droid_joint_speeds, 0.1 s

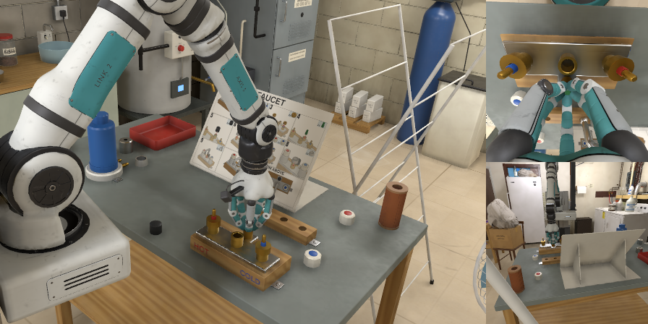R joints -3 31 115 0 34 -48, 533 24 940, 0 0 -100, 64 77 0, 7, tips 0 -11 147, 12 -4 147, 7 10 146, -7 9 147, -10 -3 147. Torso joints 756. Base. Camera -124 -728 1609, 57 69 -45, 79 -61 6

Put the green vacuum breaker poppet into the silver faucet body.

[0.00, 0.00, 0.00, 0.00, 0.00, 0.00, 0.95, 0.000, -0.015, 0.005, 0.020, -0.005, 0.010, 0.010, 0.020, 0.010, -0.010, 0.020, 0.010, -0.025, -0.005, 0.010, 0.000, 0.000, 0.000, 0.00]
